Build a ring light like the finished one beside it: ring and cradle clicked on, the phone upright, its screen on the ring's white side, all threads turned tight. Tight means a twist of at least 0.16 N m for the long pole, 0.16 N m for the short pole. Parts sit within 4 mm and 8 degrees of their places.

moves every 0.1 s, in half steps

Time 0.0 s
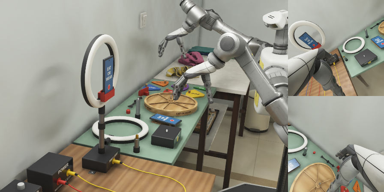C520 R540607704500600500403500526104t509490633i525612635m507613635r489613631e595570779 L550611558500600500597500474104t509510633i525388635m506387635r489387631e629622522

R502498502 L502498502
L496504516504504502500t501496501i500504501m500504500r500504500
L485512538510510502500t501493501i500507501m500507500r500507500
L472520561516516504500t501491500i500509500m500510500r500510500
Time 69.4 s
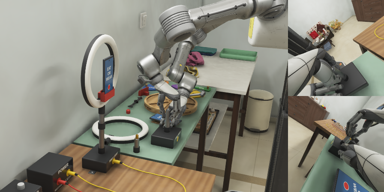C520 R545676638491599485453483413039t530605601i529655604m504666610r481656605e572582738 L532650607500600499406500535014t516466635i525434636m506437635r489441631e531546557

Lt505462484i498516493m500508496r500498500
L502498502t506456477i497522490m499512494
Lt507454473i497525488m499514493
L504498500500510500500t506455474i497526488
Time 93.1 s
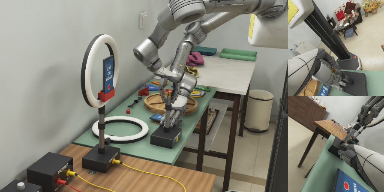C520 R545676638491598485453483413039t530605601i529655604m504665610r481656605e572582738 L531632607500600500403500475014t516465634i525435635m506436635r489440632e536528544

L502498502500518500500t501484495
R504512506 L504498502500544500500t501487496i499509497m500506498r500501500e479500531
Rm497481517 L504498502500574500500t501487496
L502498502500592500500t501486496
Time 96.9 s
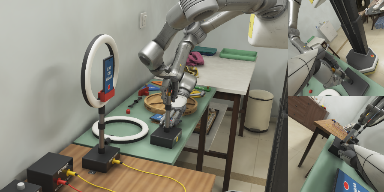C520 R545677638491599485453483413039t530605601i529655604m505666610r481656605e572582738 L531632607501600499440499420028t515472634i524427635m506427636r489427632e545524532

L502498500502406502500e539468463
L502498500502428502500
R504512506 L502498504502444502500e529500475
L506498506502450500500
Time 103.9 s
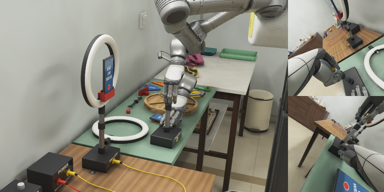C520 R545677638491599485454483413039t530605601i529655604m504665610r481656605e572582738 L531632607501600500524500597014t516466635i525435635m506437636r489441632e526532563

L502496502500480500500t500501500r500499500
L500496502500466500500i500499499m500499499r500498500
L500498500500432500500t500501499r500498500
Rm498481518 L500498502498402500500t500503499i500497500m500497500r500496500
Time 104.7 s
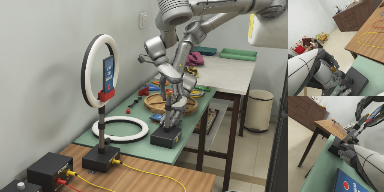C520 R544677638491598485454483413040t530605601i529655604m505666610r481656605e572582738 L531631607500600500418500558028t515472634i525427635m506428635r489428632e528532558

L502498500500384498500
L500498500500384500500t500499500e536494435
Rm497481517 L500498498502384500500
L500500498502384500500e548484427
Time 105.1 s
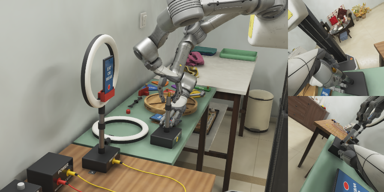C520 R544677638491598485454483413039t530605601i529655604m505666610r481656605e572582738 L531631607500600499402500479028t515471634i525428635m507427635r489427632e535531545

L502500498502382500500
L500498500500382500500
L502500500500384500500e558476434
L502500500500388502500
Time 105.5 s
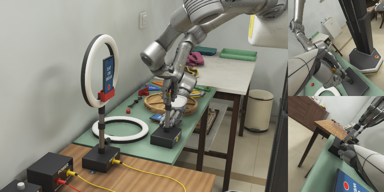C520 R545676638491598485453483413039t530605601i529655604m505666610r481656605e572582738 L531632607501600498450499414028t515471634i525428635m507427635r489427632e547526531

L502500500502406502500
L502500500502424502500
Rm498481516 L504498502502438502500
Re479484477 L506498504504444502500e559544454
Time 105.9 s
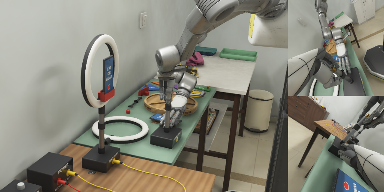C520 R545677638491598485453483413039t530605601i529655604m505666610r481656605e572582738 L531632607501600499501499400028t515471634i525428635m507427635r489427632e555523523

L508498504504444502500
L506500500502438502500
L506498500500434502500
Rm498481517 L504500502500426502500
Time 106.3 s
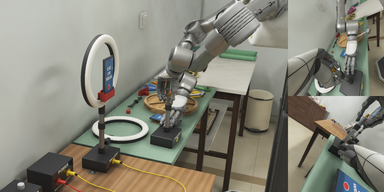C520 R545676638491599485453483413039t530605601i529655604m504665610r481656605e572582738 L531631607502600499544498410028t515471634i525428635m507427635r489427632e569538514

L502500504500410504500
L502500502500394504500
L500498500500384504500e543636525
L500498502500382504500
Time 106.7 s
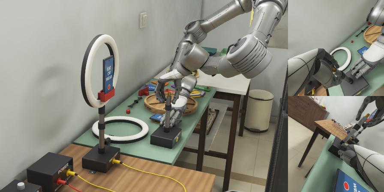C520 R545677638491599485453483413039t530605601i529655604m504666610r481656605e571582738 L531632607501600501594499465028t515471634i525428635m507427635r489427632e581561513

L502498504498382504500
L502498502496388502500t500498500m500502500r500503500e495642598
L504498502496408500500t501496500i500503500m500505500r500506500
L504498504496434500500t501496500r500506500
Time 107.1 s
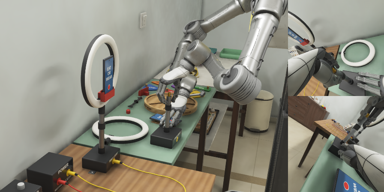C520 R544677638491599485453483413039t530605601i529655604m505666610r481656605e571581738 L531631607501600501593499536023t515468634i525429635m507430635r489431632e583589530

L504498502496466502500t501496500m500505500r500506500
L504498502498488502500t501497500i500503500m500505500r500506500
Lt500497500m500505500r500506500
L502498500498500500500t500502500i500503501m500505500r500506500
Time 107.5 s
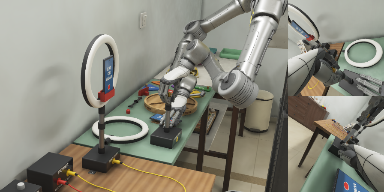C520 R545677638491599485453483413039t530605601i529655604m505666610r481656605e571582738 L531631607500600501589500545016t516466634i525432635m507435636r489439632e583594535

Rm498481518 Li500503501m499500500r500506500
Li500504500m500499499r500505499
Li500506499
L502500502t500498500i500502500m500501500r500498500
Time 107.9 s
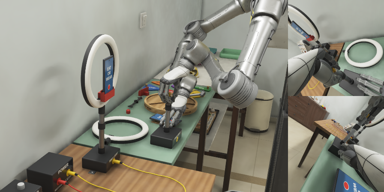C520 R545677638491598485453483413039t530605601i529655604m505666610r481656605e572582738 L531631607500600500589500545017t516468634i525435636m507435635r489444631e582594536

Rm497482517 Lt501490498i499506498m500504499
Rm497482516 L502502502t502482495i498510496m500506498
Rm497481517 Lt501486496i499509497
L502500502t501486496i499509497m499505498r500501500
Rm498482516 Lt501485495i498510496m499506498
Lt501482494i498512496m500507498
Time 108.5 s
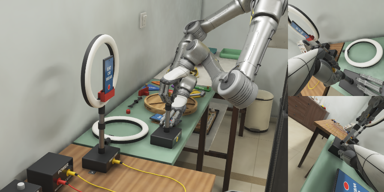C520 R545676638491598485453483413039t530605601i529655604m505666610r481656605e572582738 L531632607500600500590500545012t516464634i525436635m506437635r489442632e582595536

L502500502500510500500t501487496i498509497m500505498
L502500502500524500500t501487496
L502500500500554500500t501485495i498510496m500506498e498434438
L500500500502588500500t501483494i499511496
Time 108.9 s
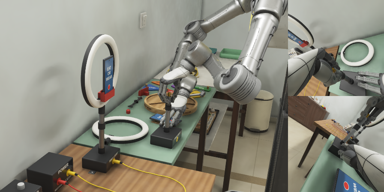C520 R545677638491598485453483413039t530605601i529655604m505666610r481656605e572582738 L531632607500600499598500519012t516465634i525436635m506437635r489442632e582588530

L500500500502608500500t501481493i498513495
L502500500502614498500t501480493i498512496e494352418
L502500500502616498500t501480493m500506497
Rm498482516 L502500502502616498500t501481494
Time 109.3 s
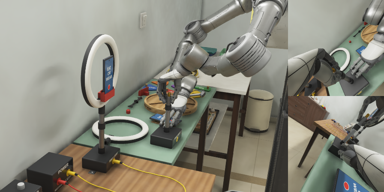C520 R545677638491598485453483413039t530605601i529655604m505666610r481656605e572582738 L531632607500600499581499441011t516464634i525437635m507437635r489442632e580560513

L502500500502608498500t501481493
L502500500504592498500t501481494
L502500500504582498500t501481494
L500500500502572498500t501481494
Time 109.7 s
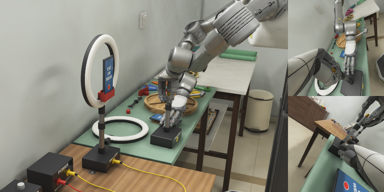C520 R544677638491598485453483413039t530605601i529655604m505666610r481656605e572582738 L531632607500600500528500404011t516464634i525437635m507437635r489442632e569538514

L500500500500566500500t501480493e419416546
Re483486478 L500500500500562500500t501481494e427432550
L500500500498560500500t501481494
L500500500498560498500t500481493
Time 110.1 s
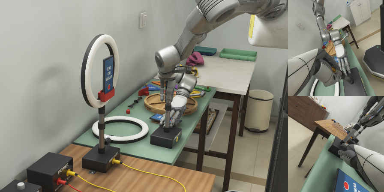C520 R545677638491599485453483413039t530605601i529655604m505666610r481656605e572582738 L531632607499600500485500401011t516464634i525436636m507436635r489442632e555524523

L500500500498574498500t500481493m499507497
L502500502498596498500t500482494
L502498504498612498500t500482494e440534558
R504514506 L502498504498618498500t500482494m500508497
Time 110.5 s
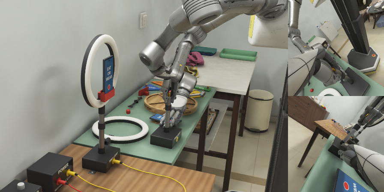C520 R544677638491598485453483413039t530605601i529655604m505666610r481656605e572582738 L531632607500600501425500433011t516464634i525436636m506437635r489442632e546527531

L502498504498618498500t500482493e436524576
R506512506 L502498502498616500500t500482493m500507497
L502500502498618500500t500481493
L502498502498618500500t500481493e452514579
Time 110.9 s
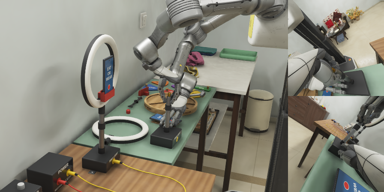C520 R545677638491598485453483413040t530605601i529655604m505666610r481656605e572582738 L531632607501600502400501510011t516464634i525437636m506437635r489442632e535532546

L502498502496618502500t500481493
L502498502496616502500t500481493
L502498502498616502500t500481494e472506559
Rm498481517 L502498502498616502500t500481494e475492555
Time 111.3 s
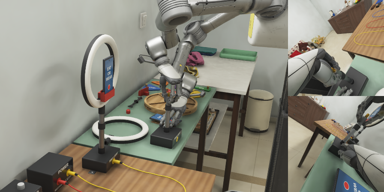C520 R545677638491598485453483413040t530605601i529655604m505666610r481656605e572582738 L531632607501600501440500580011t516465634i525437636m506437635r489442632e528533558

L502498502498616502500t499481494e479486547
L502498502500616502500t499480494
L502498502500602502500t499480493
L502498502500580502500t499480493
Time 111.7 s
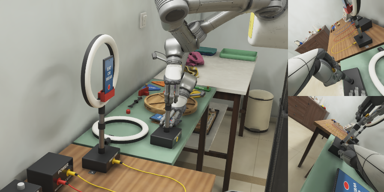C520 R545677638491598485453483413040t530605601i529655604m505666610r481656605e572582738 L531632607501600500511500599011t516465634i525437635m506437635r489442632e525530564

L502498502500550502500t499480493
L502498504500522502500t499480493
Lt499480493i498511496
Lt499481493
Rm498480517 L502498502t498485495i499509497m500505498
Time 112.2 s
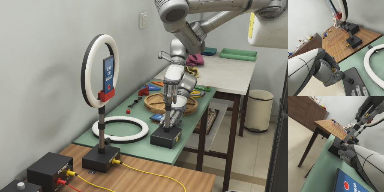C520 R545677638491598485453483413040t530605601i529655604m505666610r481656605e572582738 L531632607501600500527500596011t516464634i525437636m506437635r489442632e525530564

L502498502500498502500t499493498i500505499m500502499
L502498502500492502500t500500501i500501500m500501500
L502498502500484500500t500501500i499500500m500499500r500499500
Rm498480518 L502498502500478500500i499499500
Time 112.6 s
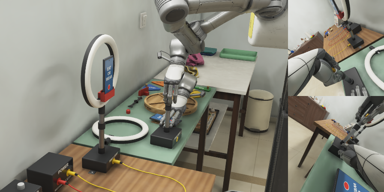C520 R545677638491598485453483413039t530605601i529655604m505665610r481656605e572582738 L531632607500600500521500598014t516466635i525436636m506436636r489442632e525531564

L502500500500454500500t500500499m500499499r500498500
L500500500500420500500t500501499i500499499m500499499r500498500
Rm498480518 L500498502500398500500t499505500i500494499m500494500r500494500
L500498502500392500500t499507500i500491499m500492500r500490500
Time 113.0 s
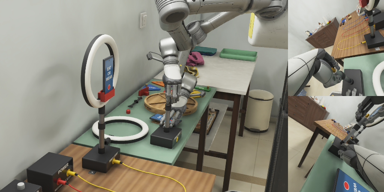C520 R545677638491598485453483413040t530605601i529655604m505666610r481656605e572582738 L531632607500600500471500596019t515468634i525433635m506434635r489439632e526531563

L502498500500392500500t499504500i500494500r500489500
L502498500500392500500t500501500m500497500r500491500e515498466
L502500500500390498500t500499500
L500498500500390498500r500498500
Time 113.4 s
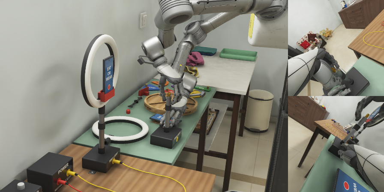C520 R545677638491598485453483413039t530605601i529655604m505666610r481656605e572582738 L531632607500600500412500548029t515472634i525427635m506427635r489427632e529531556

L500498500500390500500t500499500e534498439
L500498500500392500500t500500501r500501500
L500500500502404500500t500497500i500503500m500503500r500504500e538488441
L500500498502426500500t501495500i500505500m500504500r500506500
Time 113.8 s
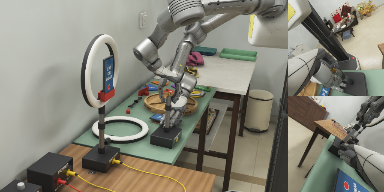C520 R545677638491598485453483413039t530605601i529655604m504666610r481656605e572582738 L531632607500600499403500475027t515471634i525428635m506428635r489428632e537530543

L502498500502454500500t501494500r500506500
L502498500500480500500i500505500m500504500r500506500
Lt501496500i500505500m500504500r500506500
L502500502t500501500i500505500m500504501r500506500
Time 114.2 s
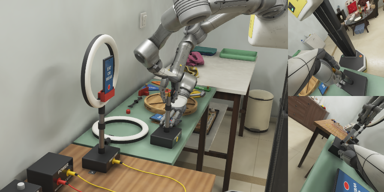C520 R545677638491598485453483413039t530605601i529655604m504666610r481656605e572582738 L531632607501600500410500455016t516466635i525434635m506433635r489436632e539529539

Li500505500m500504501r500506500
Li500500499m500505500r500506500
Li500499500m500506500r500505500
Rm499480518 L500500500500508500500t501493499i499504499m500501499r500501500
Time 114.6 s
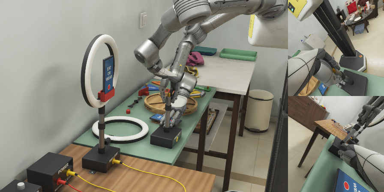C520 R545677638491598485453483413039t530605601i529655604m504666610r481656605e572582738 L531632607501600500410500456016t515468635i525435635m506437636r489443632e539529539

L500500500500522500500t501487497i499508498m500502498
L502500500500552500500t502482495i499511497m500504497
L504500500500582502500t501485495i499509497e463508555
L506500502500602500500t501485495i498510497m500506498r500501500
